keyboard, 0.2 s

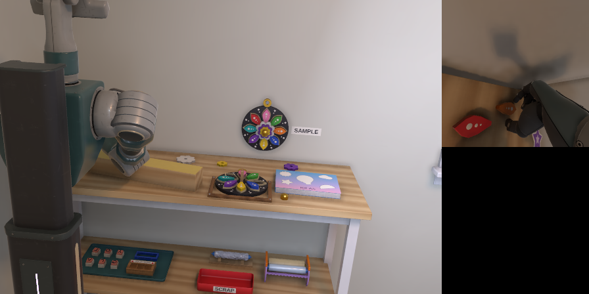R -534 619 1573, 25 95 21, -79 8 61, 25, tips 15 19 124, 15 74 125, 7 44 73, -10 41 63, -21 39 58. Base. Camera 639, 2 34 94, 100 -5 0

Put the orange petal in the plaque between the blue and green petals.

> middle 0 0 1 ring 0 -1 2
